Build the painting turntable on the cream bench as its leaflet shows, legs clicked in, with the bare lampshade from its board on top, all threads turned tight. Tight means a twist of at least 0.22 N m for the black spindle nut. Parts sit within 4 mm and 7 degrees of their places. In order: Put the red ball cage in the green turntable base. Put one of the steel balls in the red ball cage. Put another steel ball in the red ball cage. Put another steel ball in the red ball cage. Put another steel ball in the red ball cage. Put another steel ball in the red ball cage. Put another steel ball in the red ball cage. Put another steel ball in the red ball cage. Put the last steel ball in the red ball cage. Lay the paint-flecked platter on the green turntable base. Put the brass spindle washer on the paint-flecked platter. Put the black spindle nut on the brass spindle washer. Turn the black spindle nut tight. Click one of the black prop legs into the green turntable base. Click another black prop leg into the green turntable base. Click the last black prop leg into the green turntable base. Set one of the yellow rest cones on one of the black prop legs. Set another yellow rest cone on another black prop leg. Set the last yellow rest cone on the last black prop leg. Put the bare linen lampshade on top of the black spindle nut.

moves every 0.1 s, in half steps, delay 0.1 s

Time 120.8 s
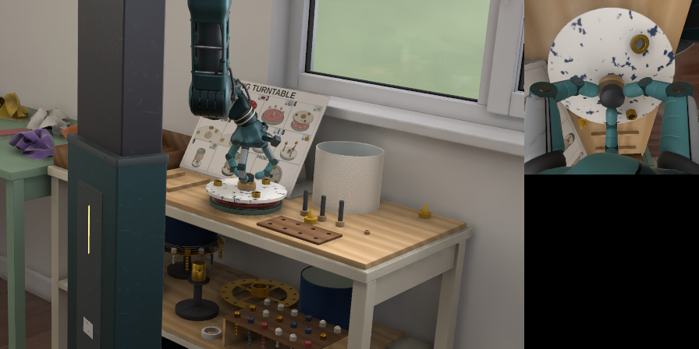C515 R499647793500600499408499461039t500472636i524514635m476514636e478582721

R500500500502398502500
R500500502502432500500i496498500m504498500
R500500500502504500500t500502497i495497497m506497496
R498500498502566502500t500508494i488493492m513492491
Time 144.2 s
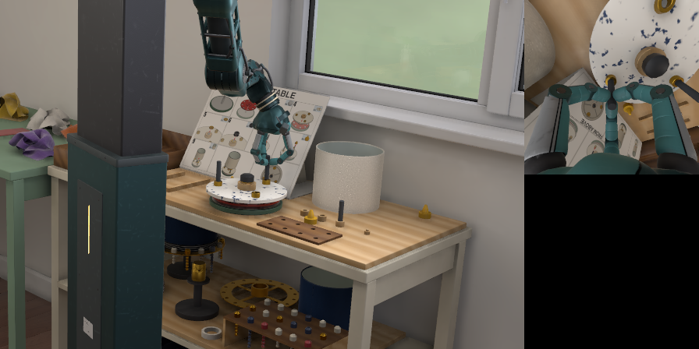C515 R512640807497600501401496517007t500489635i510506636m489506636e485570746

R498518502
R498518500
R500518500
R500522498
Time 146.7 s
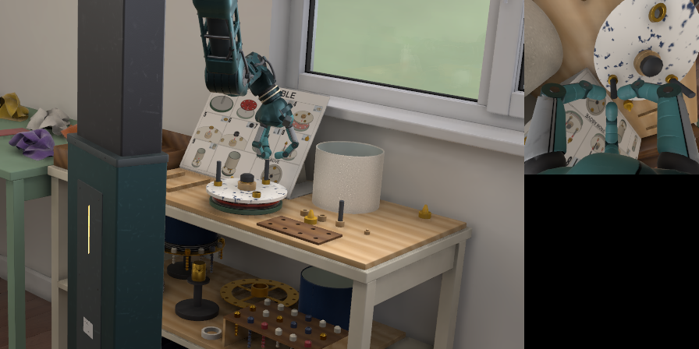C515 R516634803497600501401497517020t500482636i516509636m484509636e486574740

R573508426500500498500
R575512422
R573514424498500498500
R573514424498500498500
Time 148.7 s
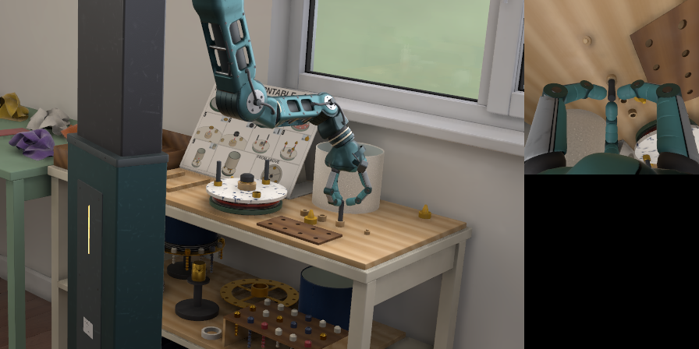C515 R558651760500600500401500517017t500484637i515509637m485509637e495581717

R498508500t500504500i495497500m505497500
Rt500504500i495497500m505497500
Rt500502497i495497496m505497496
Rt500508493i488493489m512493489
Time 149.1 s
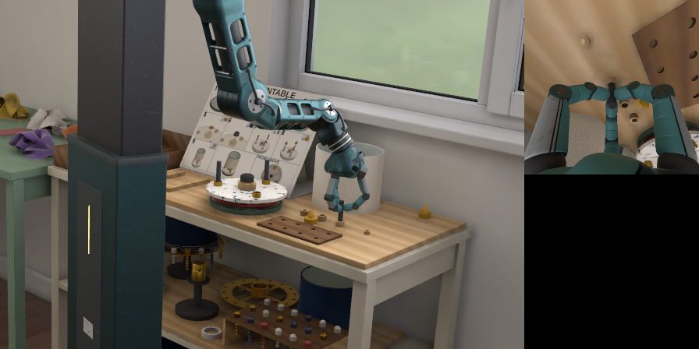C515 R558653760500600500401500517008t500488637i511507638m489506638e495580718

R500498500t500513488i482489481m519489481
R502482500t500514488i481489481m519489481
R498466502t500514489i481489482
R480458505
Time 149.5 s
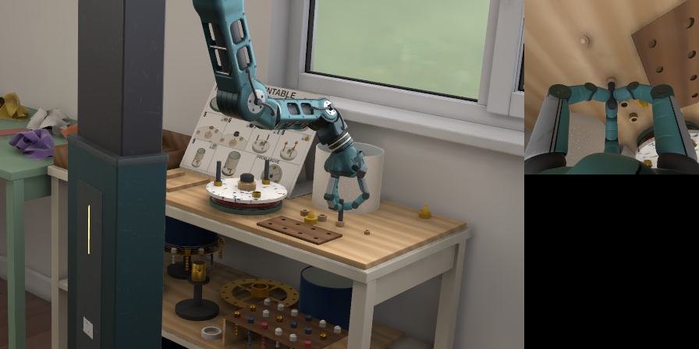C515 R558651760500600500401500517007t500489635i510506636m490506636e494581717

R455458511
R427462521
R406468530500500502500
R394472531
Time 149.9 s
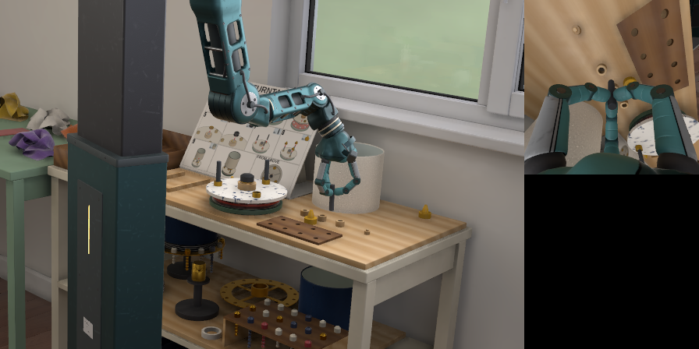C515 R547643763500600500401500517007t500489635i510506636m490506636e487583714

R390474533500500504500
R390478533
R392480531500500504500
R394486531
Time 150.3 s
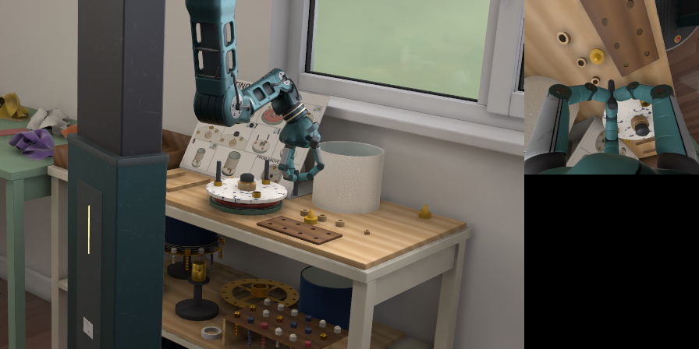C515 R527638769499600500401499517007t500489636i510506636m490506636e482584712

R402492530502500504500
R433506522
R463516512
R486514505
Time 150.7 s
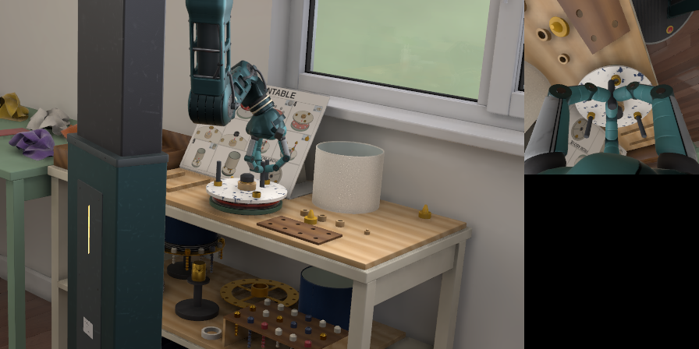C515 R508636775498600501401498517007t500489636i510506636m490506636e478584713

R496506502500500502500
hold
hold
R502502500
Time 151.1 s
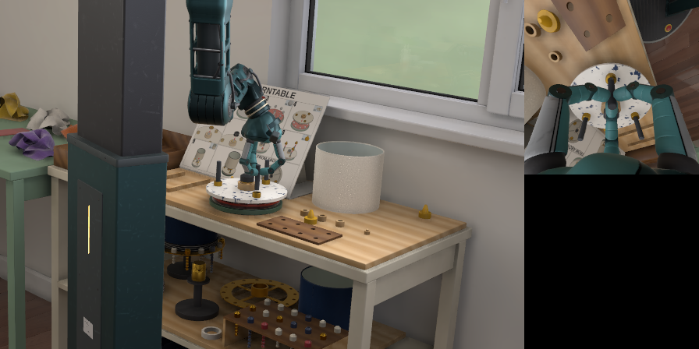C515 R506638775497600500401497517007t500489636i510506636m490506636e478584713

R502506500500500502500
R500510500
R500510500
R500512500
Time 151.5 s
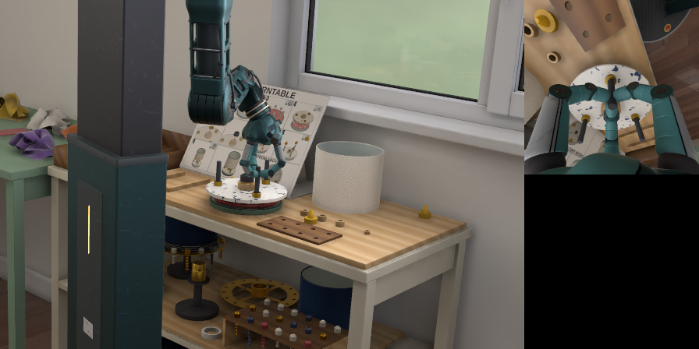C515 R506640775496600500401496517007t500489636i510506636m490506636e478584713

R500516500t500513490
R500520500
R500518500
R500518500
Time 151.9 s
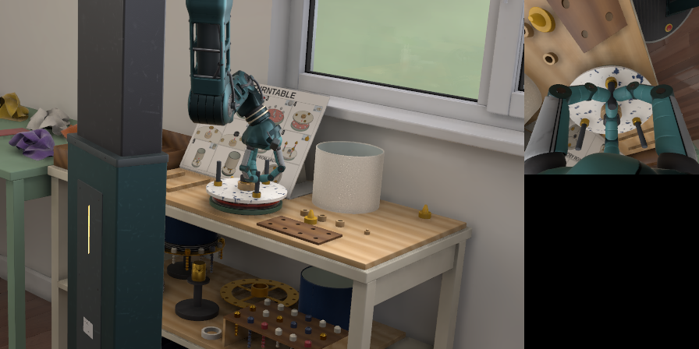C515 R506643776496600501401496517007t500489635i511506636m490506636e478584713

R500522498
hold
hold
R498510498
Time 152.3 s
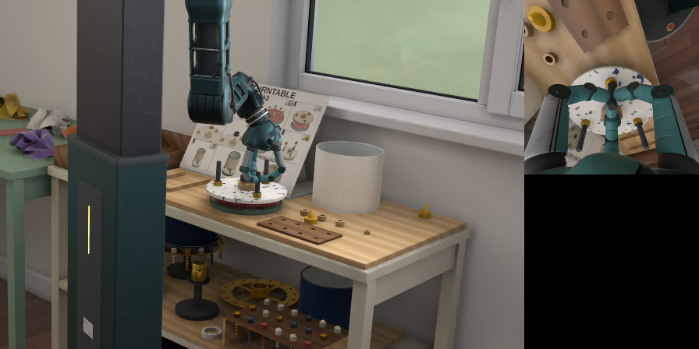C515 R506643775497600501401497517007t500489634i511506635m490506635e478583713

R498502498
R498496500
R500490500
R500490498
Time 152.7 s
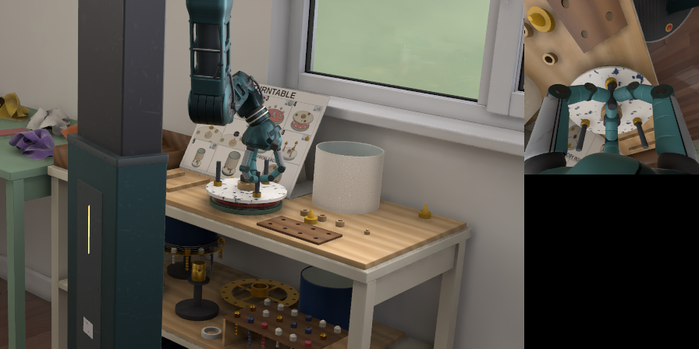C515 R506643775496600500401496517007t500489635i511506636m490506636e478584713

hold
hold
R500500498t500507495i489494492m511494492
R500502498t500500499i499500500m501500500
Rt500499500i501500500m499500500
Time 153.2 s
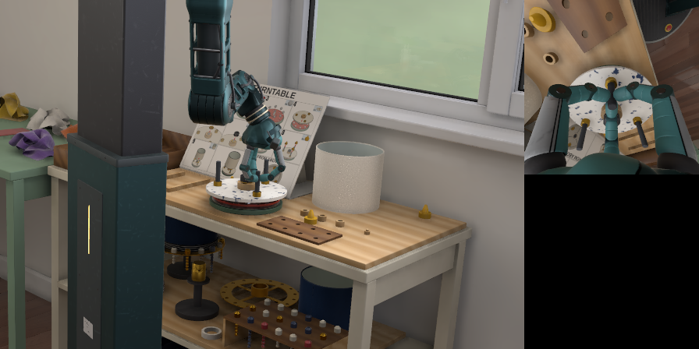C515 R506643775496600500401496517007t500489635i510506636m490506636e478584713

R500496500
R500480500
R500462502t500499499i501500499m499500499
R495450512t500492500i506504499m494504499
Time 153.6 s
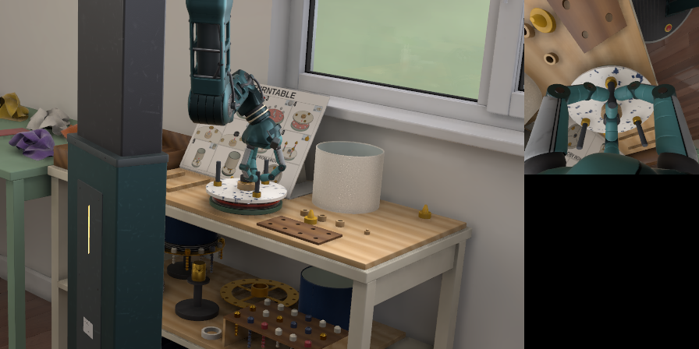C515 R506640775496600500401496517010t500487636i512507637m488507637e478584713

R490446527500498500500t500484501i513507499m487507499
R483446555500496498500t500487501i511506500
R475446581m493504501
R470446596498496498500
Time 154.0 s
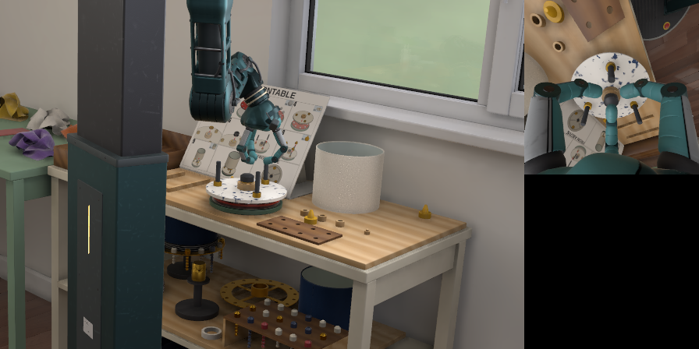C515 R503629783497600501401497515036t500473636i522513636m477513636e479581723

R470448600
R470450600500496498500
R468450600500494498500
R468452598
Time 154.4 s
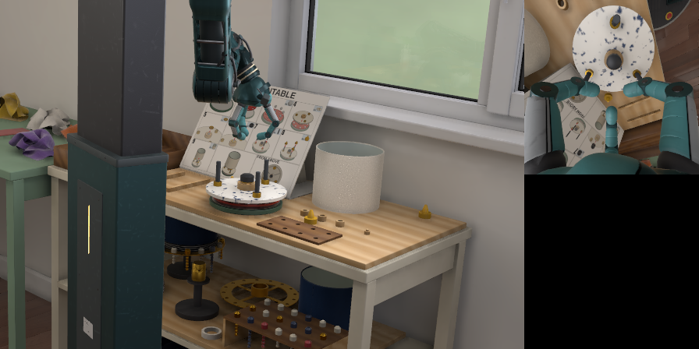C515 R498620801499600500401499513039t500472636i524514636m476514637e478575739

R468454600500496500500
R470462598502496500500
R472470588502496498500
R480490561
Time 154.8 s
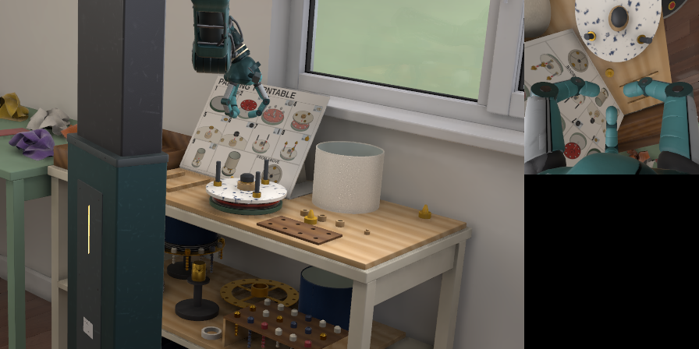C515 R491610822499600499400499510039t500472636i524514636m476514637e475560759

R490506531500498500500
R497510510
hold
hold
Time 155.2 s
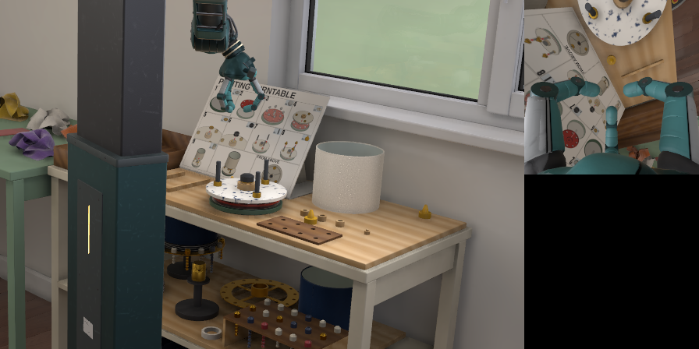C515 R488610831500600499400500508039t500472636i524514636m476514637e473551767

hold
R500506500e500510496
R500518500e500520498
R500530498e500532498
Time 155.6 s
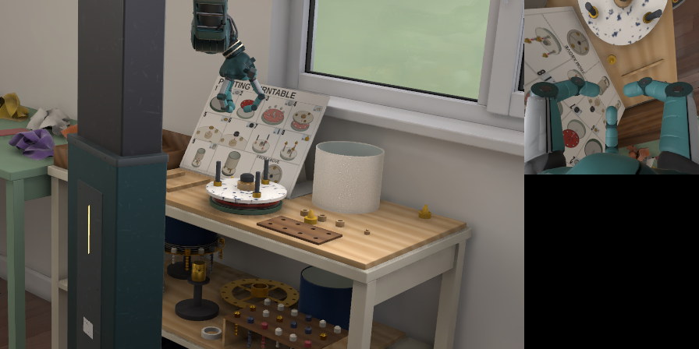C515 R489611831500600500400500508039t500472636i524514636m476514637e473553767

R500538498e500540498
R500548500e500544498
R500558500e500546500
R500556500e500546500
